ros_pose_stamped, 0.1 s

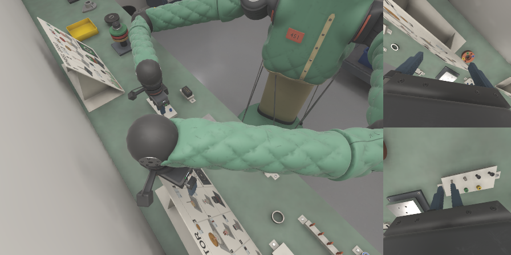R 625 -407 81, 0 0 -100, -40 -92 0, 18. L 892 -145 277, 0 0 -100, 0 -100 0, 110. Base. Camera 1000 23 809, -42 -32 -85, -51 86 -7
right_pose: {position: {x: 0.6253, y: -0.4072, z: 0.0813}, orientation: {x: -0.979, y: 0.205, z: 0.001, w: 0.001}}
right_gripper: {position: 0.0180}
left_pose: {position: {x: 0.8922, y: -0.1446, z: 0.2771}, orientation: {x: 1.000, y: 0.000, z: -0.002, w: 0.001}}
left_gripper: {position: 0.1100}
base: {forward: 0.0000, left: 0.0000, turn_left: 0.000}

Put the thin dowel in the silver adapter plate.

right_pose: {position: {x: 0.6242, y: -0.4083, z: 0.0774}, orientation: {x: -0.979, y: 0.205, z: 0.001, w: 0.001}}
left_pose: {position: {x: 0.8924, y: -0.1445, z: 0.2765}, orientation: {x: 1.000, y: 0.000, z: -0.002, w: 0.000}}
base: {forward: 0.0000, left: -0.0001, turn_left: 0.000}
